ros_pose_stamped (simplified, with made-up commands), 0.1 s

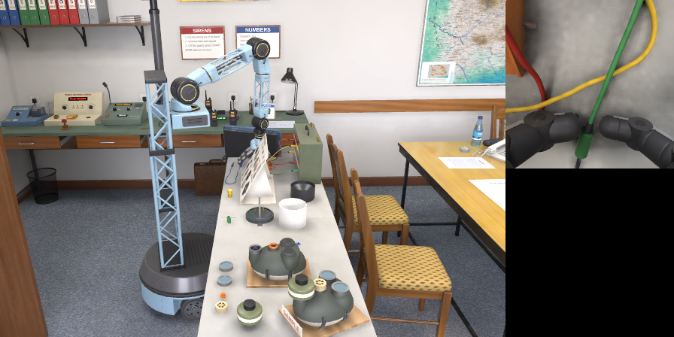R 521 164 3, -3 8 -100, -99 16 4, 16, tips 0 -20 157, 30 126 155, 0 19 160, -30 125 157. Camera -159 -2461 1024, 22 90 -36, 97 -24 -2
pose: {position: {x: 0.5214, y: 0.1644, z: 0.0035}, orientation: {x: -0.648, y: 0.760, z: 0.039, w: 0.014}}
gripper: {position: 0.0159}
thumb: {thumb_x: 0.0000, thumb_y: -0.0203, thumb_z: 0.1570}
index: {index_x: 0.0303, index_y: 0.1264, index_z: 0.1552}
middle: {middle_x: 0.0000, middle_y: 0.0189, middle_z: 0.1599}
ring: {ring_x: -0.0303, ring_y: 0.1246, ring_z: 0.1569}

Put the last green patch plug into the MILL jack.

pose: {position: {x: 0.5214, y: 0.1639, z: 0.0018}, orientation: {x: -0.649, y: 0.760, z: 0.038, w: 0.014}}
gripper: {position: 0.0171}
thumb: {thumb_x: 0.0000, thumb_y: -0.0210, thumb_z: 0.1582}
index: {index_x: 0.0303, index_y: 0.1243, index_z: 0.1571}
ring: {ring_x: -0.0303, ring_y: 0.1251, ring_z: 0.1573}
